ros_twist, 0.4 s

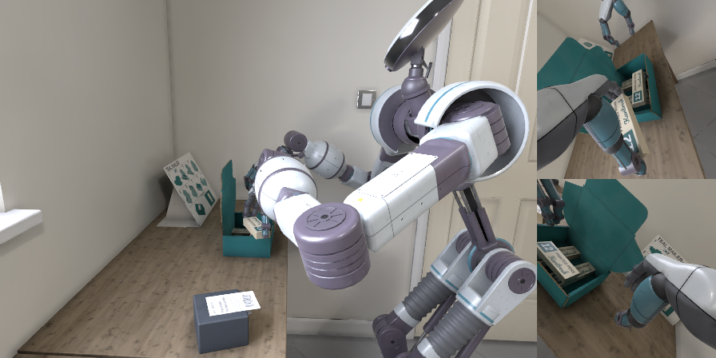R 557 -438 925, 17 -2 -99, 96 25 16, 61, tips 22 17 154, 30 99 154, 6 99 154. L 575 -75 904, 16 5 -99, -29 96 0, 119, tips 23 27 144, 30 -135 149, 6 -133 154. Base. Camera 575 1047 1333, -3 -97 -24, -100 3 1

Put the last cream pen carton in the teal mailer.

right_twist: {linear: {x: 0.000, y: 0.000, z: 0.000}, angular: {x: 0.00, y: 0.00, z: 0.00}}
right_gripper: {position: 0.062}
right_thumb: {thumb_x: 0.000, thumb_y: 0.000, thumb_z: 0.000}
right_index: {index_x: 0.000, index_y: 0.000, index_z: 0.000}
right_middle: {middle_x: 0.000, middle_y: 0.000, middle_z: 0.000}
left_twist: {linear: {x: 0.058, y: -0.239, z: 0.002}, angular: {x: 0.00, y: -0.01, z: -0.59}}
left_gripper: {position: 0.119}
left_thumb: {thumb_x: 0.000, thumb_y: 0.000, thumb_z: 0.000}
left_index: {index_x: 0.000, index_y: 0.000, index_z: 0.000}
left_middle: {middle_x: 0.000, middle_y: 0.000, middle_z: 0.000}
cmd_vel: {linear: {x: 0.000, y: 0.000}, angular: {z: 0.000}}
